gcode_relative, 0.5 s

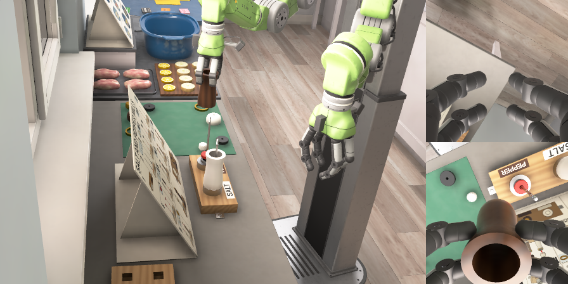R 457 20 276, 0 -1 -100, 53 85 -1, 32, tips 18 -25 130, 18 24 130, -18 24 130, -18 -25 130. L 383 502 288, 0 0 -100, -26 97 0, 21, tips 18 18 147, 18 -18 147, -18 -18 146, -18 18 147. Base. Camera 994 1253 887, -36 -78 -51, -92 37 8

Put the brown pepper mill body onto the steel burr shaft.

T1 G91 G1 X11.3 Y50.3 Z3.9 A0.0 B0.0 C0.0 S17.3
T2 G91 G1 X0.0 Y0.3 Z-0.2 A0.0 B0.0 C0.0 S21.2
